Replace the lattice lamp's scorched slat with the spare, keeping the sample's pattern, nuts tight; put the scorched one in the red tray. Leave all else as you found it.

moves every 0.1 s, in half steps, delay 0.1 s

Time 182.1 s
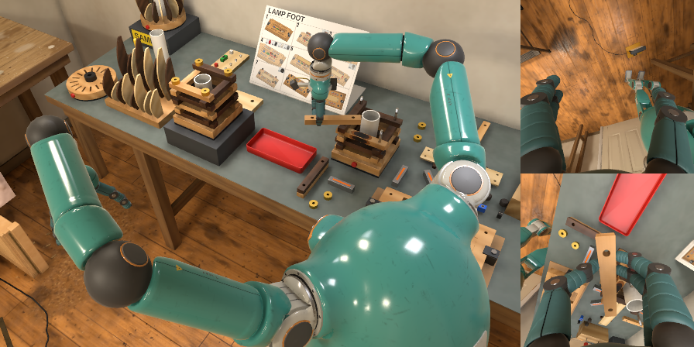C547 R529718513500600500495500600018t500482645i512517646m488518647e599657488 L402685398500600501585500553126t500575645i512426647m488426647e442638335

R406498477500392502500e418514498
R406506475500392500500e412518494
R408512477500392502500
R416528478500392502500
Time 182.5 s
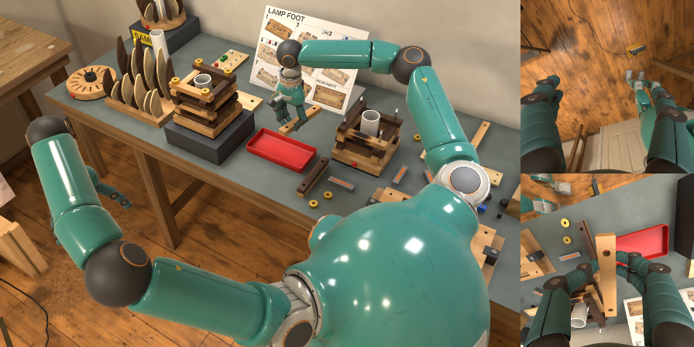C547 R509718507500600500425500566018t500482645i512517646m488518647e581661488 L402685398500600501585500553126t500575645i512426647m488426647e442638335

R438560482500392500500
R459578489500392500500e462548499
R480592496500392502500e483548506
R494594499500394502500e497552510
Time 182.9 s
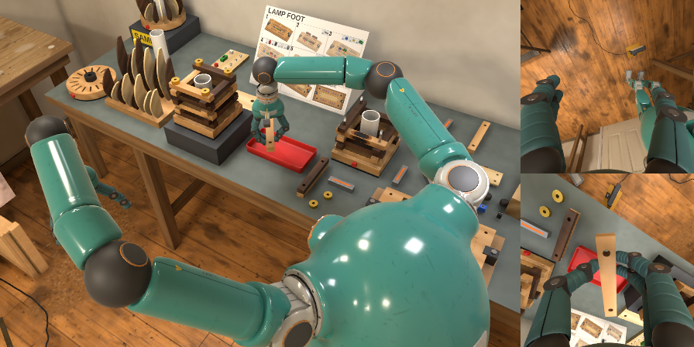C547 R495730503500600500400500491018t500482645i512517646m488518647e567670486 L402685398500600501585500553126t500575645i512426647m488426647e442638335

R502596500500404500500t500518493m500483493e499556510
R502596498500416500500e497554506
R500594500500440502500e498552504
R500586500500464502500
